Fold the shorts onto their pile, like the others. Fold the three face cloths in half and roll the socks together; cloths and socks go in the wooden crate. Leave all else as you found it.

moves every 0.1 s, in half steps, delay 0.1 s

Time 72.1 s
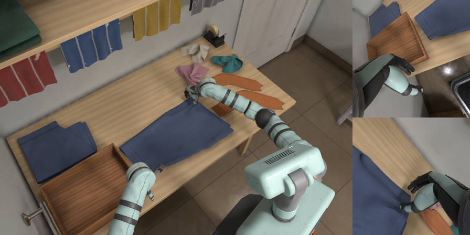C556 R523801480500600500440500580037t513515604i518564605m503564605e603766428 L478763340540588476576453454040t512487605i518435605m503434605e465725266

R508498489 B506499500
R510498488 B507499500
R513498486 B509499500
R516496483 B510499500
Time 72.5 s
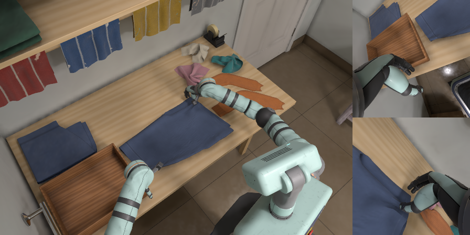C556 R523801480500600500440500580037t513515604i518564605m503564605e604767430 L477763342540588476576453455040t512487605i518435605m503434605e464725268

R517496480 B512498500
R517498477 B513498500
R518498479 B514498500
R519498476 B515498500
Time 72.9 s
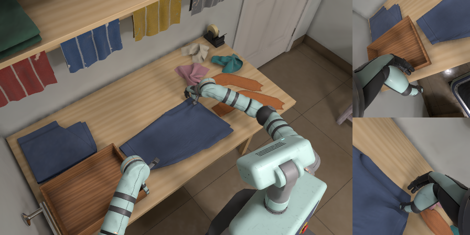C556 R523801480500600500440500580037t513515604i518564605m503564605e606769434 L473763346540588476576453454040t512487605i518435605m503434605e460725272

R520496474 B515498500
R520496474 B515498500
R523496475 B516498500
R521496475 B516498501
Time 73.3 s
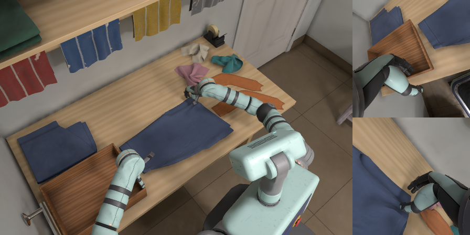C556 R523800480500600500440500580037t513515604i518564605m503564605e607771439 L469763352540588476576453454040t512487605i518435605m503434605e456725278

R519498476 B515498501
R519498476 B514498500
R519496476 B513498500
R518496479 B512498500
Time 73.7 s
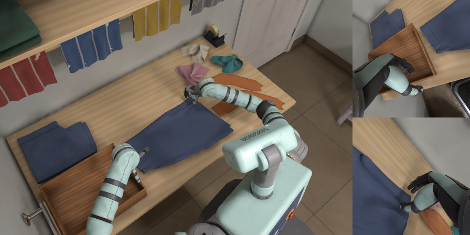C556 R523801480500600500440500580037t513515604i518564605m503564605e608772444 L465763357540588476576453455040t512487605i518435605m503434605e452725283

R515496481 B511498500
R512496485 B510499500
R511498487 B509499500
R510498488 B507499500
